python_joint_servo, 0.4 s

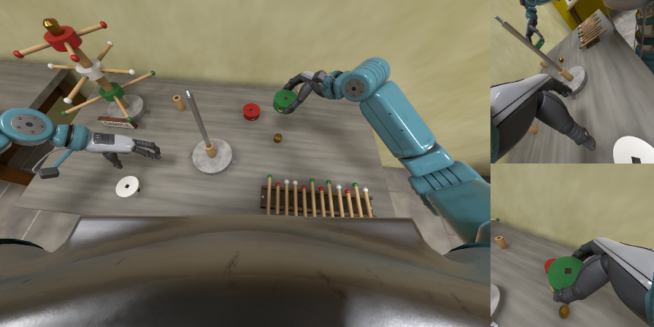R joints 40 38 -35 108 48 -64 56, 535 -133 199, -1 57 -82, 100 -4 -4, 70, tips 15 3 125, 21 88 126, 4 89 125. L joints 70 89 -91 115 114 -42 -65, 346 341 131, 0 0 -100, -33 94 0, 96, tips 15 12 123, 21 -106 124, 4 -106 125. Torso joints 325. Base. Head 0 65. Camera 122 0 598, 42 0 -91, 1 -100 0
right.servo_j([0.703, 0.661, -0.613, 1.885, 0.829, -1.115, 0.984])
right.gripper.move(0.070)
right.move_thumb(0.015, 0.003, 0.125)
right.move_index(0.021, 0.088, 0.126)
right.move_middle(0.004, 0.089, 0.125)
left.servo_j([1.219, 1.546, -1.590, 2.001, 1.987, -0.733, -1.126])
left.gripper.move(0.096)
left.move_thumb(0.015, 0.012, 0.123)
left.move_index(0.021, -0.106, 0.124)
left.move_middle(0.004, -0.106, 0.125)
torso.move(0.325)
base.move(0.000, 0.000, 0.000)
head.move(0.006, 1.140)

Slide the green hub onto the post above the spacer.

right.servo_j([0.903, 0.581, -0.659, 1.880, 1.081, -1.260, 0.799])
right.gripper.move(0.056)
right.move_thumb(0.016, 0.032, 0.123)
right.move_index(0.021, 0.071, 0.125)
right.move_middle(0.004, 0.080, 0.125)
